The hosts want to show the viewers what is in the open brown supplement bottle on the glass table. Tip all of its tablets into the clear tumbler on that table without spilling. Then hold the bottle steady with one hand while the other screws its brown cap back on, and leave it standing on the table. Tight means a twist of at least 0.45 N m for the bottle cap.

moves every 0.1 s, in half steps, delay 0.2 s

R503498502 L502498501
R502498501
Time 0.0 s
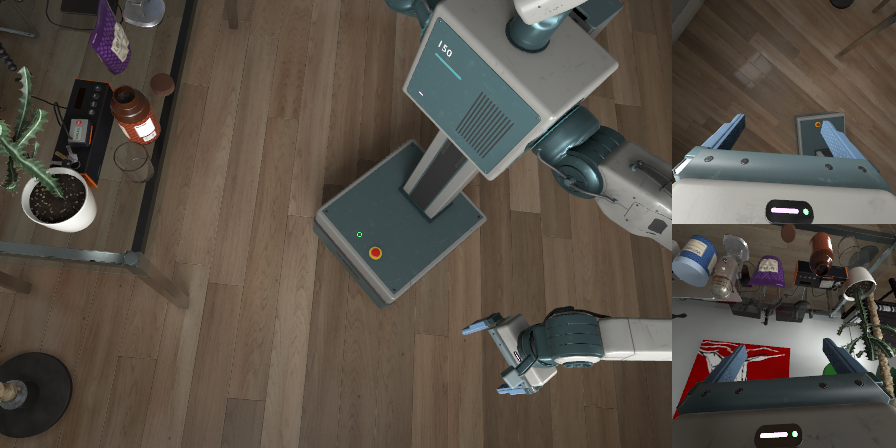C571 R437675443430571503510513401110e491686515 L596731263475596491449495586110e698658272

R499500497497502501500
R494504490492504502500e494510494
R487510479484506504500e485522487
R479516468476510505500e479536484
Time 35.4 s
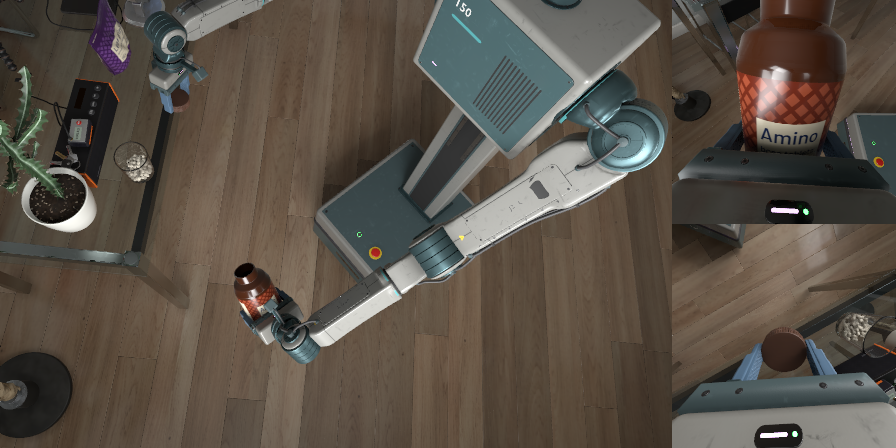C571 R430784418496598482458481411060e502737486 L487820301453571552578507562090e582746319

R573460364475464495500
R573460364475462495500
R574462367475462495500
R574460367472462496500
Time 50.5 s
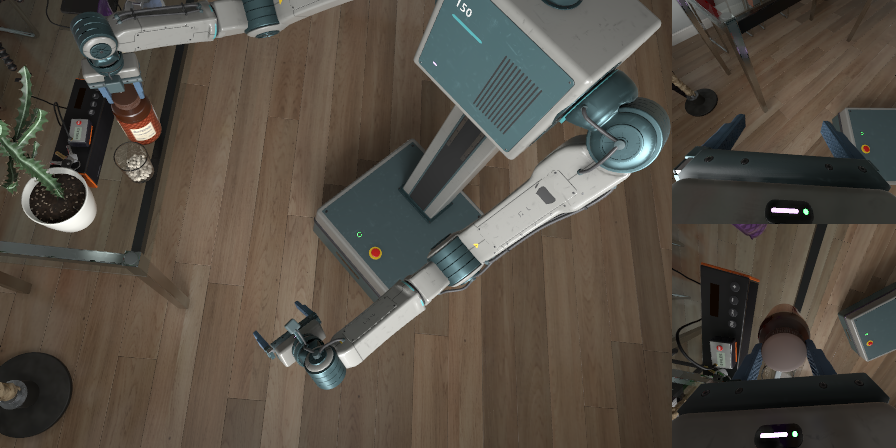C571 R403769412500600500596500526060e483733452 L498802288452571552578507562109e594752317

R503496502499500502540
hold
hold
R503496499500500500500
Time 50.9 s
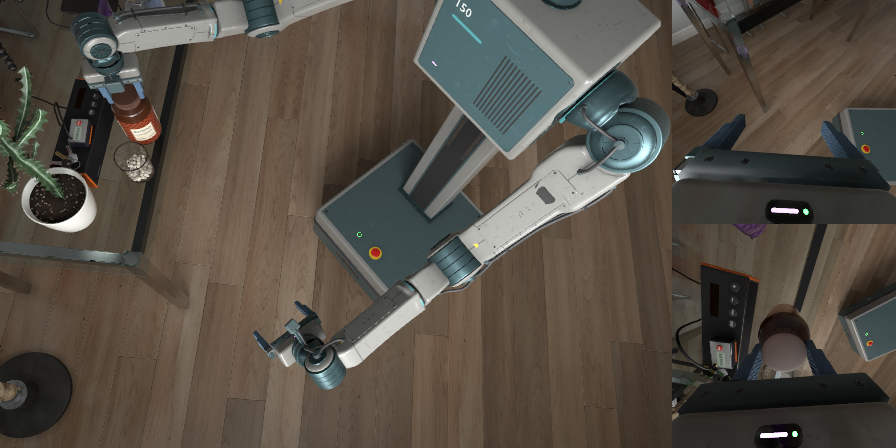C571 R404769412500600500596500526060e483733452 L498802288452571552578507562109e594752317

R503496499
hold
hold
hold
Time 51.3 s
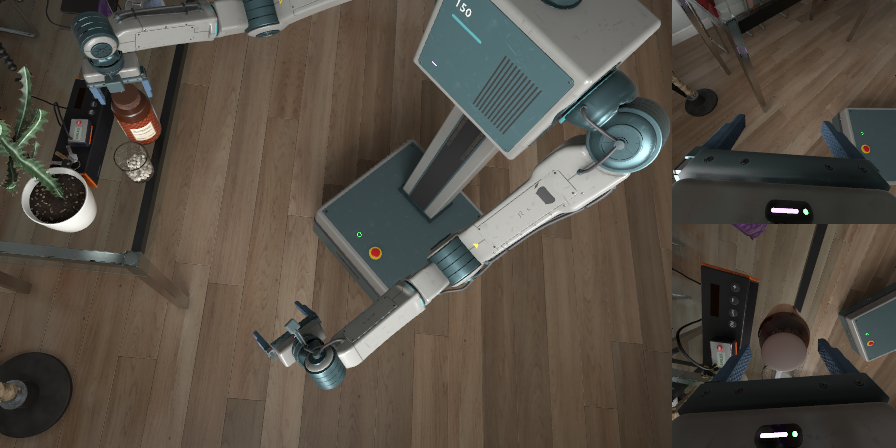C571 R404769412500600500596500526100e483733452 L498802288452571552578507562109e594752317

R502486501
R502468501500500504500
R509446500500500512500
R523430497501500522500
R541430496504500530500
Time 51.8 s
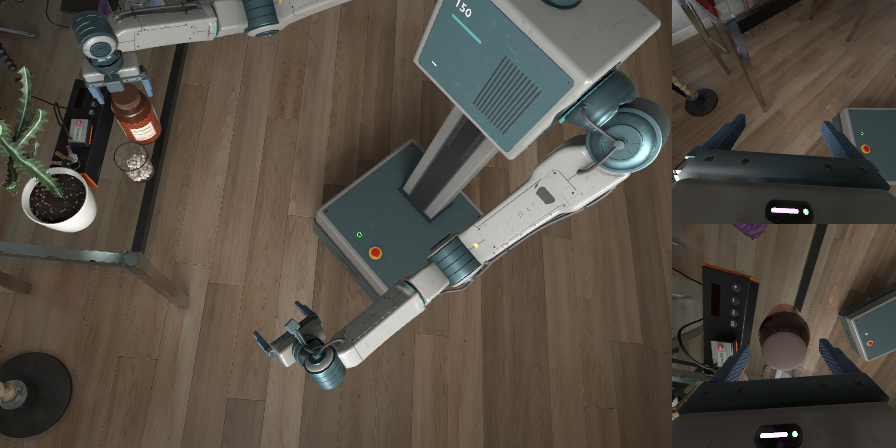C571 R403768412499600500596501526100e483732452 L498802288452571552578507562109e594752317

R559440494504500537500
R573456493505500540500
R578464492504500541500
R578466492504500541500
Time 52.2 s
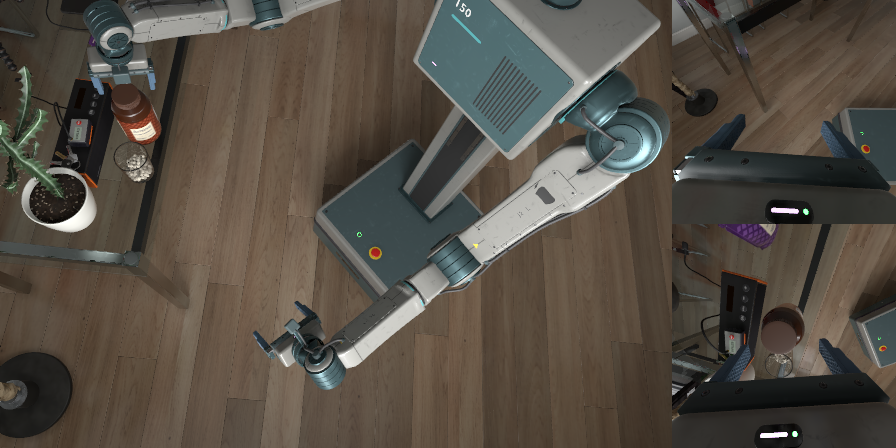C571 R409757411482598502595517527100e488736462 L498802288452571552578507562109e594752317

R576466493504500541500
R568470493502500536500
R556476495502500529500
R539482497502500520500
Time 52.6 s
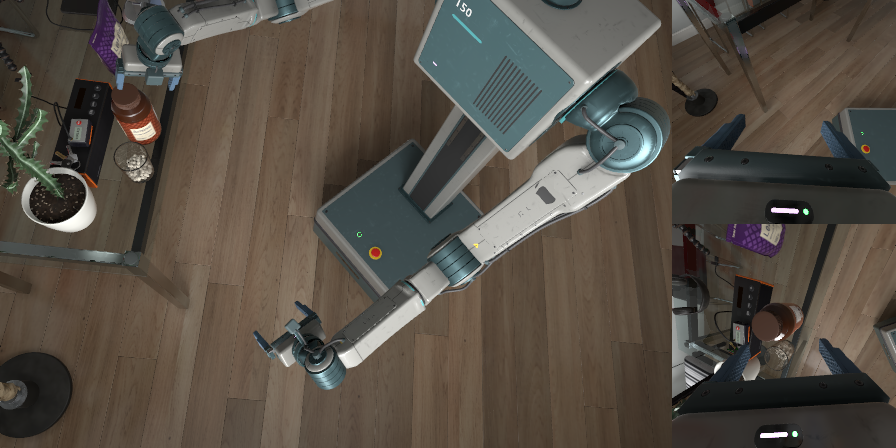C571 R421752410460591504589538527100e497741471 L498802288452571552578507562109e594752317

hold
hold
hold
hold
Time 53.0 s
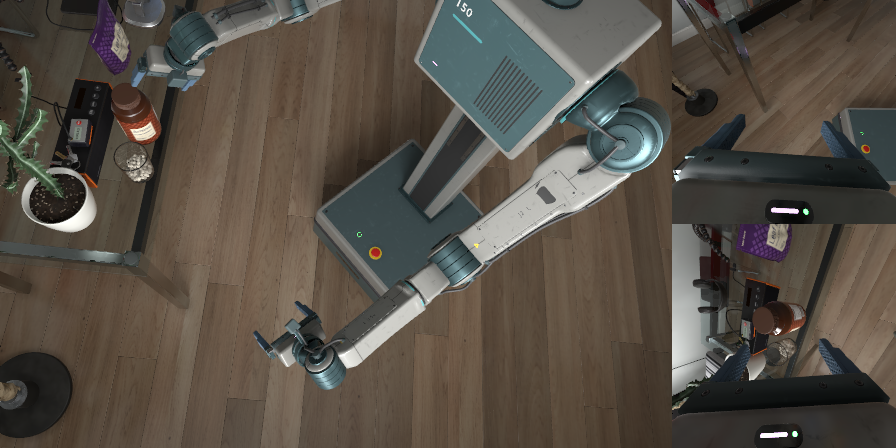C571 R427749410450586505584547528100e501743472 L498802288452571552578507562109e594752317

R504496500
hold
hold
hold
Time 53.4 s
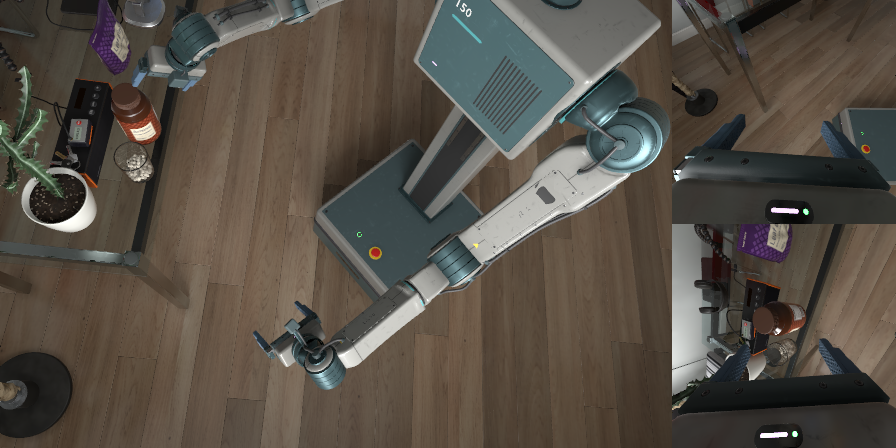C571 R427749410450586505584547528100e501743472 L498802288452571552578507562109e594752317

hold
hold
hold
hold
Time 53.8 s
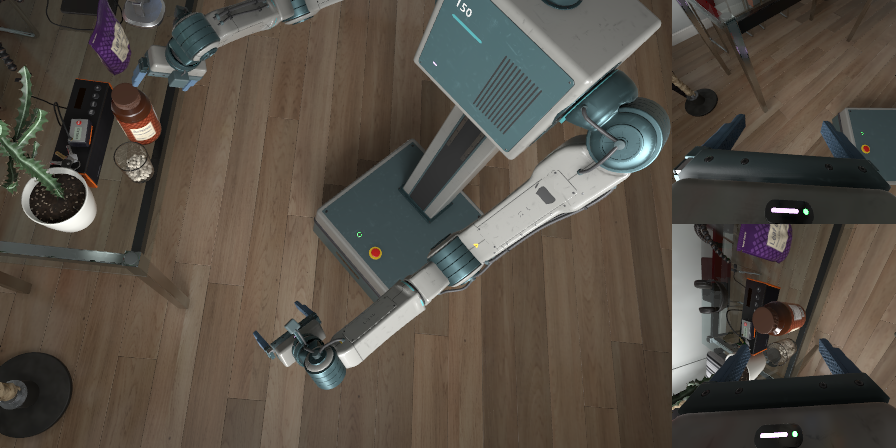C571 R427749410450586505584547528100e501743472 L498802288452571552578507562109e594752317

hold
hold
hold
hold
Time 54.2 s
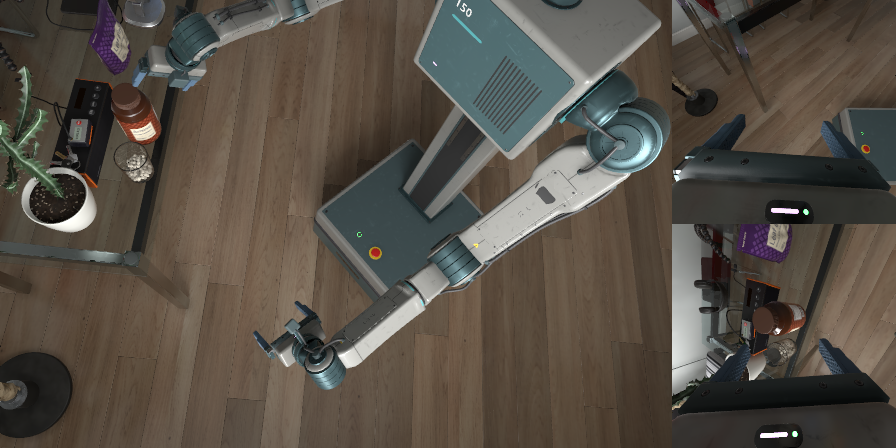C571 R427749410450586505584547528100e501743472 L498802288452571552578507562109e594752317

done
